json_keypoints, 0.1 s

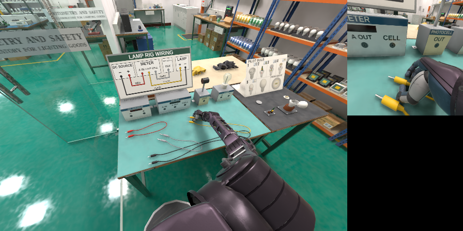R 502 -487 799, 41 39 -82, 68 -73 0, 12, tips 14 22 90, 14 57 91, 5 37 62, -9 34 56, -18 33 50. Base. Camera 115 -49 1441, 56 -39 -74, -57 -82 0
{"arm": {"points": [452.1, -533.9, 897.5, 490.7, -475.3, 798.9, 512.6, -498.6, 798.7], "thumb": [14.1, 22.0, 90.4], "index": [14.4, 56.7, 91.5], "middle": [5.3, 36.6, 62.2], "ring": [-8.6, 33.6, 55.7], "little": [-18.0, 32.9, 50.3]}, "base": [0.0, 0.0, 0.000]}

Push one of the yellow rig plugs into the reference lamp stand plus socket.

{"arm": {"points": [452.1, -533.9, 897.2, 492.2, -476.8, 798.6, 511.1, -497.0, 798.5], "thumb": [14.1, 27.0, 90.4], "index": [14.4, 51.7, 91.5], "middle": [5.3, 36.7, 62.1], "little": [-17.8, 33.0, 50.4]}}
